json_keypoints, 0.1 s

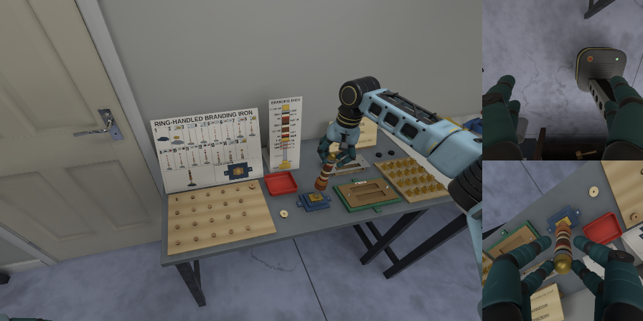R 551 -398 1045, 0 -1 -100, 53 85 -1, 26, tips 19 -21 131, 19 21 131, -19 19 133, -19 -18 133. L 251 370 1009, 0 0 -100, 0 -100 0, 112, tips 19 66 131, 19 -66 131, -19 -66 131, -19 66 131. Base. Head -12 45. Camera 132 -17 1523, 69 -15 -71, -21 -98 0
{"right": {"points": [551.7, -396.9, 1164.6, 539.3, -417.5, 1044.8, 563.4, -378.6, 1044.4], "thumb": [18.6, -21.0, 131.3], "index": [18.6, 20.9, 131.3], "middle": [-18.6, 18.6, 132.8], "ring": [-18.6, -18.5, 132.6]}, "left": {"points": [251.3, 369.8, 1129.2, 251.0, 303.8, 1009.3, 251.0, 435.5, 1009.2], "thumb": [18.6, 66.1, 131.0], "index": [18.6, -66.1, 131.0], "middle": [-18.6, -66.1, 131.0], "ring": [-18.6, 66.1, 131.0]}, "base": [0.0, 0.0, 0.000], "head": [-0.208, 0.784]}

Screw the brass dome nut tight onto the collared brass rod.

{"right": {"points": [560.7, -390.0, 1164.0, 539.0, -400.4, 1044.2, 580.3, -381.1, 1043.8], "thumb": [18.6, -20.7, 131.3], "index": [18.6, 20.8, 131.4], "middle": [-18.6, 10.3, 130.7], "ring": [-18.6, -9.9, 130.3]}, "left": {"points": [251.3, 369.7, 1129.2, 251.2, 303.7, 1009.2, 251.2, 435.4, 1009.1]}}
